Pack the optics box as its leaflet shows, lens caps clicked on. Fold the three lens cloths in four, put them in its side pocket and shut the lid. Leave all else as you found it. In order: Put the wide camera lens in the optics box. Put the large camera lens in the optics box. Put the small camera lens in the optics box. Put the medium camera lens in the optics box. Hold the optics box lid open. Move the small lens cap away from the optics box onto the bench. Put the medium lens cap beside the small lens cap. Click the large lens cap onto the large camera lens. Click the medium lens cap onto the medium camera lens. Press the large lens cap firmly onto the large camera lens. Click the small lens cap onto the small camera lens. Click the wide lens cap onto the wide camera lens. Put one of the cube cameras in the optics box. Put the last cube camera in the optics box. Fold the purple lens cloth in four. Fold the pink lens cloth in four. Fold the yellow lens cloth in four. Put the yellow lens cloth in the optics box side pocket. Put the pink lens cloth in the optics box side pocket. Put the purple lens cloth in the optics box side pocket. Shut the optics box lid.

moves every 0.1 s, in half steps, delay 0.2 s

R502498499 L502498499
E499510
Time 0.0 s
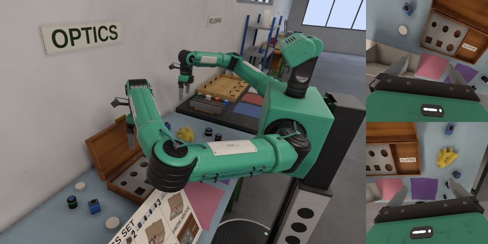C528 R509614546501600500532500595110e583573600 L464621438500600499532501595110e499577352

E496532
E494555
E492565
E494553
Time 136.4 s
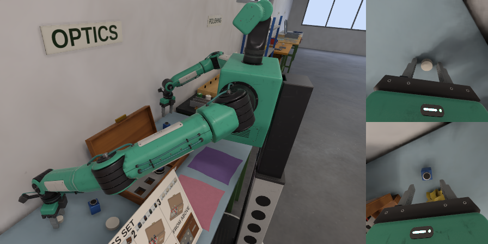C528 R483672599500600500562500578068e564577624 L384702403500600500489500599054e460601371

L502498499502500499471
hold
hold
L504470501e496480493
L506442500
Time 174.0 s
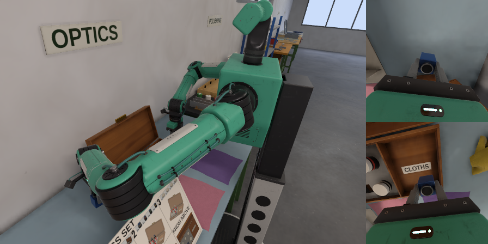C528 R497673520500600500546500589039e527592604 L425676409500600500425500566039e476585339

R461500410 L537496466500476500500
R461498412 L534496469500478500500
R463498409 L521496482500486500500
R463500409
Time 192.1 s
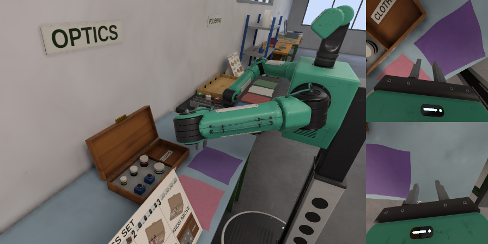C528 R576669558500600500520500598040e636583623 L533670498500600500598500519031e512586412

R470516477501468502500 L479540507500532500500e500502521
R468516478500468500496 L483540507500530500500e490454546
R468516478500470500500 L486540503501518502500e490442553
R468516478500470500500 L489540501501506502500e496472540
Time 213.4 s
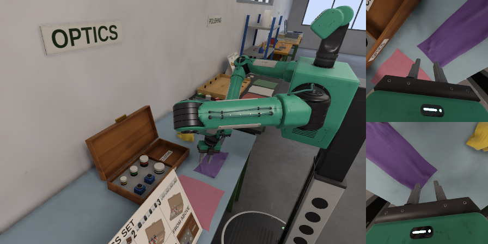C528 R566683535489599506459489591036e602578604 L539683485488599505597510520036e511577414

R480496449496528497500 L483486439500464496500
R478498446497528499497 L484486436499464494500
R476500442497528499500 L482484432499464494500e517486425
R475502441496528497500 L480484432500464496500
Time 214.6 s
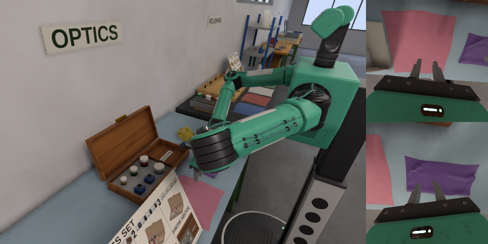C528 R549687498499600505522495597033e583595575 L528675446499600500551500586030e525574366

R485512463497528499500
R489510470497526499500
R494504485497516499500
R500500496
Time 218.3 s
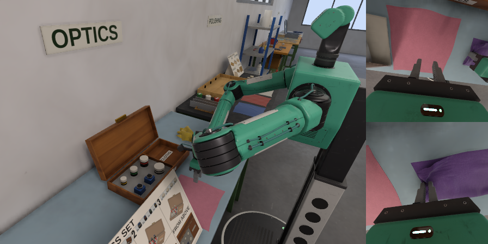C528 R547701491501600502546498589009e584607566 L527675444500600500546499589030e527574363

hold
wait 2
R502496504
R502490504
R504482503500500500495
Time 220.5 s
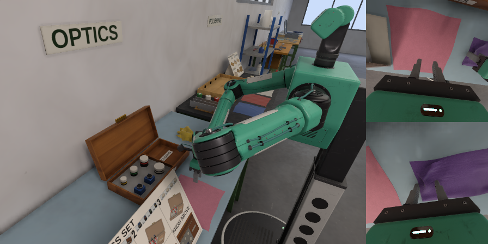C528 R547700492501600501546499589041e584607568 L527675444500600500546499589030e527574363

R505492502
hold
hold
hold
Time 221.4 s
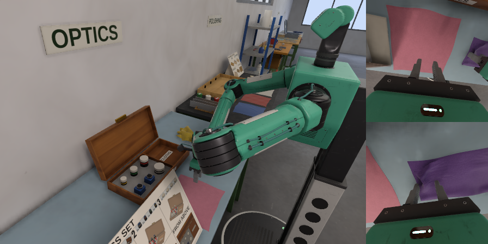C528 R548700493501600501546499589041e585607569 L527675444500600500546499589030e527574363

hold
hold
R503504501
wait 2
R505504504500502500491
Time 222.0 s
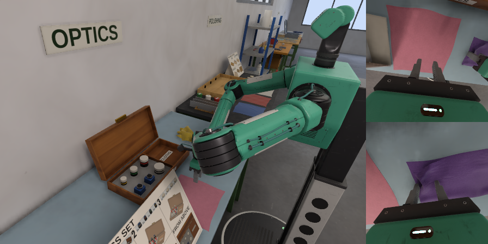C528 R548702493500600501546499589041e585607569 L528675444500600500546499589030e527574363

R506504506500502500490
R506504508500500500495
R506504508500500500490
R506504508
R506504508500500500495
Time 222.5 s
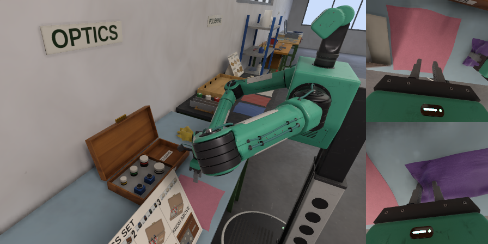C528 R548702494501600501546499589028e585607569 L528675444500600500546499589030e527574363

R506504508
R506504508501500502494
R507504510
R507504510500500500496
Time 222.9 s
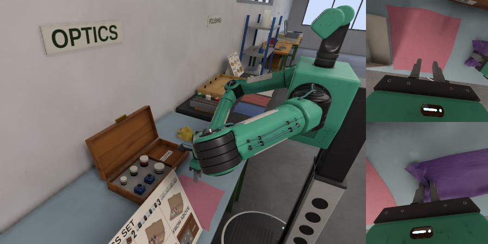C528 R549702495501600501547499589016e586607571 L528675444500600500546499589030e527574363

R506504508
R506504508
R506504508
R504504507502500499500
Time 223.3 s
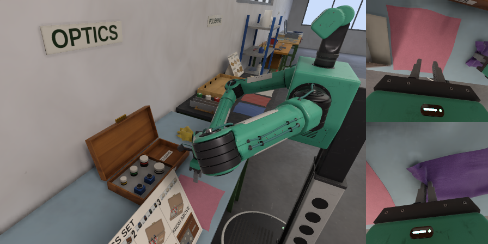C528 R550702496500600501547499588006e586607572 L528675444500600500546499589030e527574363

hold
hold
R505504504
hold
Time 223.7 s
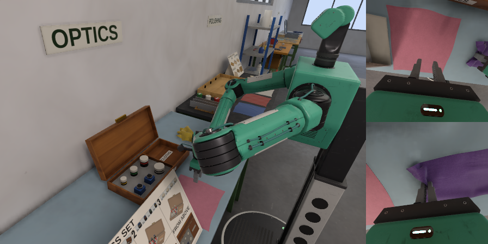C528 R550702497501600501547499588006e586607572 L528675444500600500546499589030e527574363

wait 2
R504494503498500501500
R505482504
R506470508499500503495
R509464513
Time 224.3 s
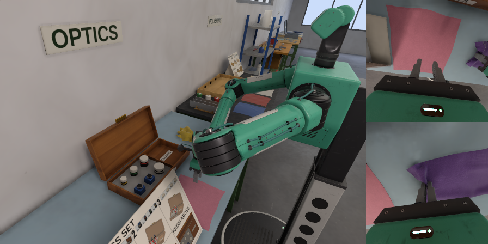C528 R550701497501600500547499588004e587607573 L527675444500600500546499589030e527574363

R515458524
R520452534
R524446542
R527442547
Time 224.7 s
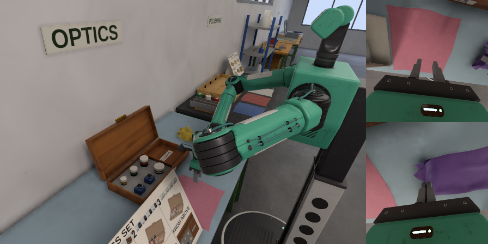C528 R552694501499600500547500588002e587602578 L527675444500600500546499589030e527574363

R531440549
R532438551
R530438552
R530440552
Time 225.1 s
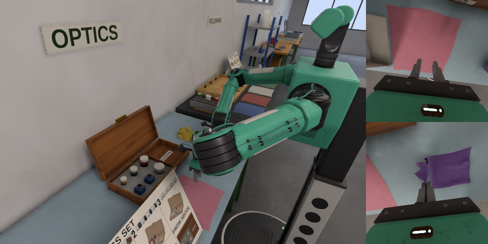C528 R557681511499600500547500588002e592593590 L527675444500600500546499589030e527574363

R530444552
R530444552
R530444552
R530444552
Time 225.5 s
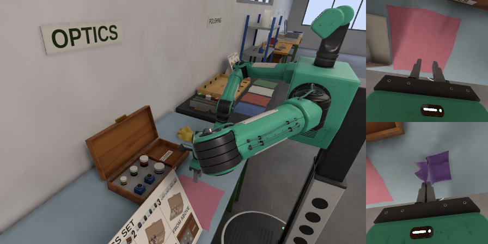C528 R563668522499600500547500588002e601584602 L527675444500600500546499589030e527574363

R530448552
R530452552
R530458552e552462534
R530464552e555468532
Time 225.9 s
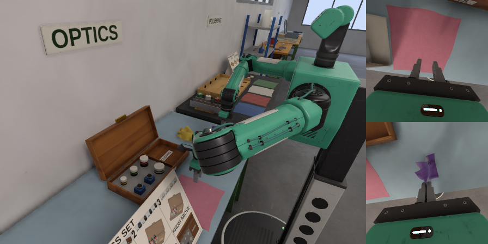C528 R569656534499600500547500588002e612575612 L528675444500600500546499589030e527574363

R529470550
R528478549
R528486544
R523490540
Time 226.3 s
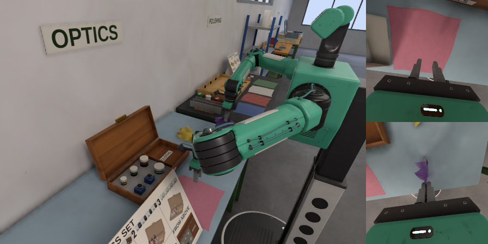C528 R575648545499600500547501588002e625568620 L527674444500600501546499589030e527574363

R520496533
R516498526
R509498513
hold
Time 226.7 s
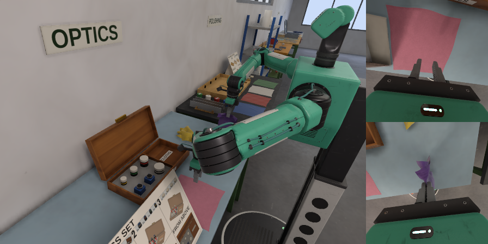C528 R580646554499600500547501588002e636567624 L528675445500600500546500589030e527574363

hold
hold
hold
hold
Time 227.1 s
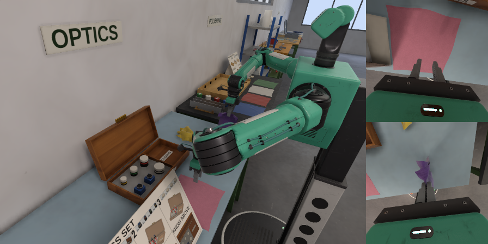C528 R581646556500600500547500588002e638567625 L528675445500600500546500589030e527574363

R502500499
hold
hold
hold
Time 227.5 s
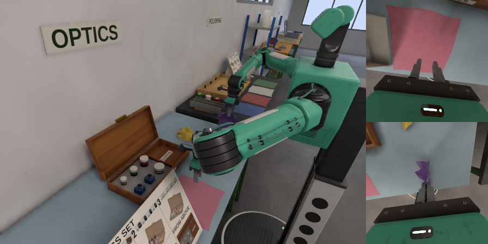C528 R580646555499600500547500588002e638567625 L528675445500600500546500589030e527574363

hold
hold
hold
hold
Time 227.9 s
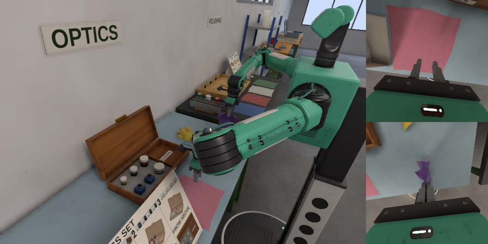C528 R580646555500600500547500588002e638567625 L528675445500600500546500589030e527574363

hold
hold
hold
R506506506
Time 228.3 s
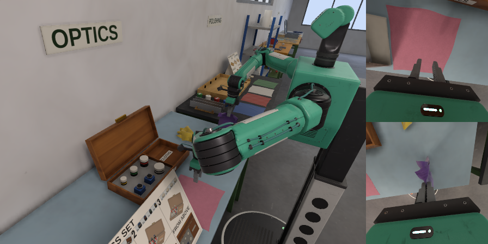C528 R580646555500600500547500588002e638567625 L528675445500600500546500589030e527574363

R510516515
R517522527
R521524536
R524528542
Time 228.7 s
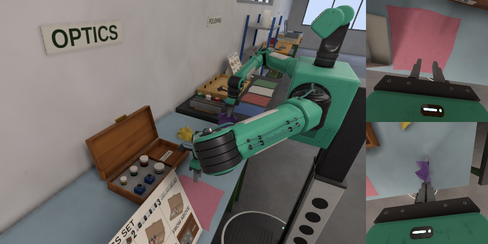C528 R581648557500600500547500588002e639568625 L527675444500600500546499589030e527574363

R526532545e543504509
R526534545
R526538545
R526544545
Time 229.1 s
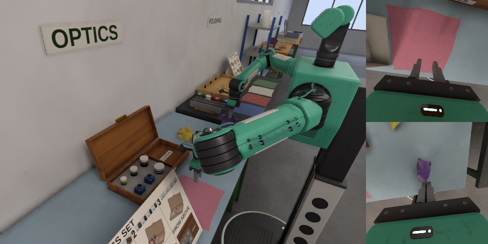C528 R586655566500600500547501588002e649570628 L528675445500600500546500589030e527574363

R527546547
R526546545
R526546545
R526548545
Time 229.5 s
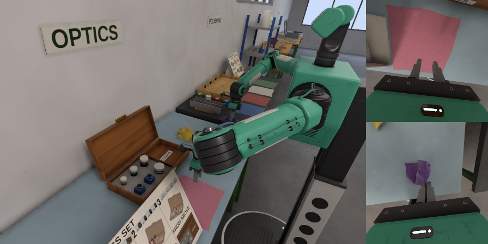C528 R591664576500600500547501588002e659572629 L528675445500600500546500589030e527574363

R523548544
R522546542
R523542540
R523540535502498499500
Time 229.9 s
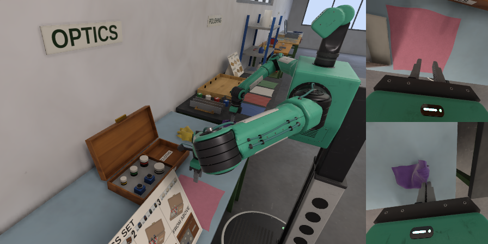C528 R597675586500600499547501588002e666576629 L528675445500600500546500589030e527574363

R520536533
R515528528
R511522521
R507510510
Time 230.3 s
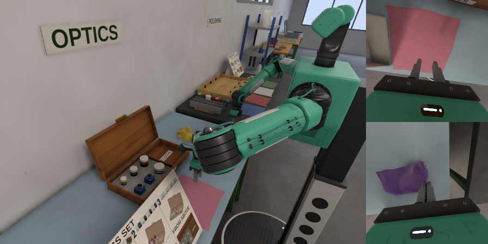C528 R601684595500600500546500589002e670578629 L528675445500600500546500589030e527574363

hold
R502498499
hold
hold
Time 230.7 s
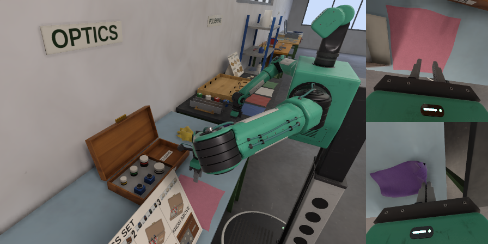C528 R603688598500600500546500589002e672579629 L528675445500600500546500589030e527574363

R497496490496500502500
R493494479493500504500e492494502
R487492466488498507500
R479492457484498508500
R477494453484498508500
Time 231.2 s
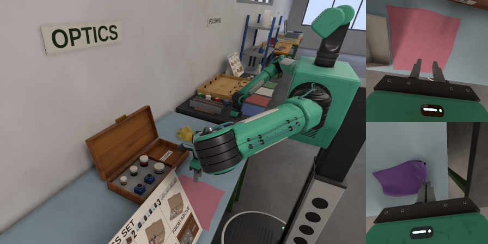C528 R602687596499600498546503589002e671578629 L528675445500600500546500589030e527574363

R477498451485498510500
R476504447485498510500
R476508445484498508500
R474512446482498509500
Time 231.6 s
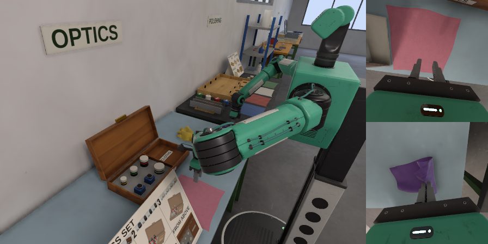C528 R597686586492599486544516588002e669579629 L528675445500600500546500589030e527574363

R476516450482498509500
R480518454487498509500e470518495
R482520457489500508500
R484522465492500506500
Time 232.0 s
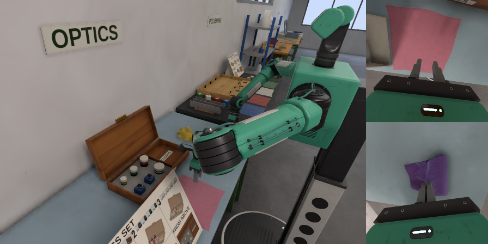C528 R591689574486595473541530586002e664584628 L528675445500600500546500589030e527574363

R488524473495498503500
R492524481496498502500
R498522488
R501512493501498502500
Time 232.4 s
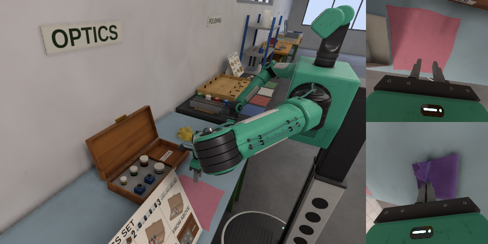C528 R587695566483593467539537584002e658588627 L528675445500600500546500589030e527574363

hold
R502498499500500500500
hold
hold
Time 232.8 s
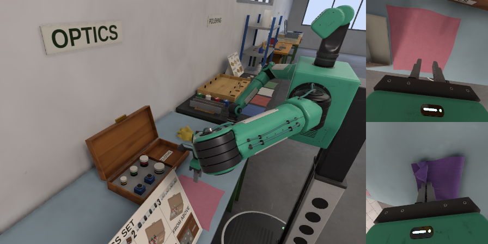C528 R586698565482593467538538584002e656590626 L528675445500600500546500589030e527574363

R501502497511500494500
R500506496519500490517
R498504492519500490500
R497500490516500492528
R498494492512498493500
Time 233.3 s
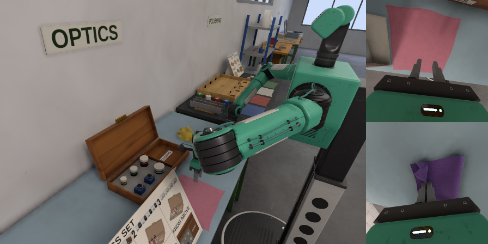C528 R586699565486595473539530587008e653591625 L528675445500600500546500589030e527574363

R498488492512496496500
R498472492513490495500
R498454492513484495500e468472499
R490436489514480497500
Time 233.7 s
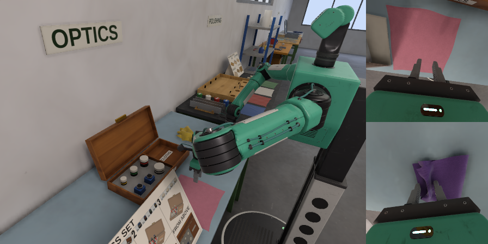C528 R585698563491598484539519590036e647592624 L528675445500600500546500589030e527574363

R478428484514476497500
R464430478515472494500
R457442475514474493500
R472464481509484495500
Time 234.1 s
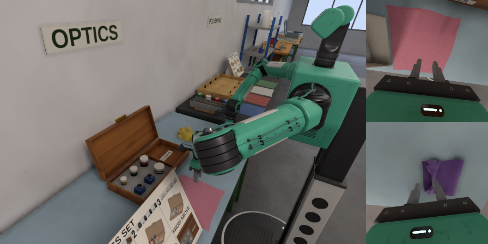C528 R582685560496600493525508596036e639584624 L528675445500600500546500589030e527574363

R493488495
R503498501
R504498503500500500500
hold
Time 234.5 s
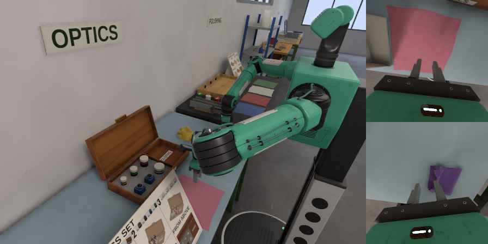C528 R576677557500600500513500599036e629580621 L527675444500600500546499589030e527574363

R503500501500502500494
R510504511498510501500
R520508521495518503489
R529518530492522502500
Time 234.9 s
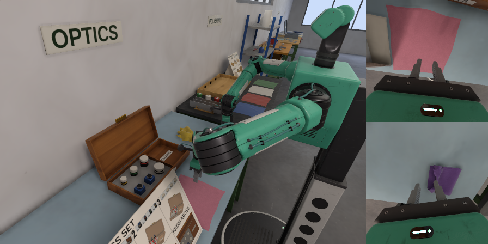C528 R576677557500600500514500599033e629580621 L528675445500600500546500589030e527574363

R535532536492524502491
R534546539493524504500
R533554537495522503495
R528554532494522501500e534518505
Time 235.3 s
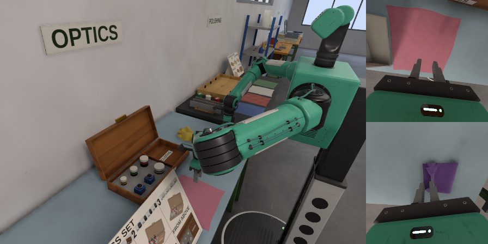C528 R582681563498600495529505596013e640582624 L528675445500600500546500589030e527574363

R522550525494520501500e523518501
R514548513496512502500e510524497
R506542503e495520496
R502532499
